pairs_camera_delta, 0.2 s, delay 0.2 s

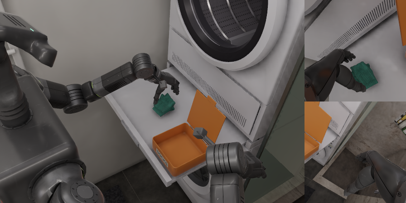R 232 213 833, -1 71 70, 82 -39 41, 96, tips 15 -12 123, 21 106 124, 4 106 125, -13 107 122, -28 104 102. L 58 -21 1248, -1 71 70, -82 39 -41, 92, tips 15 7 124, 21 -101 126, 4 -100 125, -12 -101 122, -28 -100 105. Base. Camera 932, 1 -71 -70

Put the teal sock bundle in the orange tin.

R: position x=+0 y=+0 z=+0 | L: position x=-2 y=+23 z=+32 grip=-1 thumb thumb_x=+0 thumb_y=+0 thumb_z=+0 index index_x=+0 index_y=+0 index_z=+0 middle middle_x=+0 middle_y=+0 middle_z=+0 ring ring_x=+0 ring_y=+0 ring_z=+0 little little_x=+0 little_y=+0 little_z=+0 | base forward=+0 left=+0 turn_left=+0.0
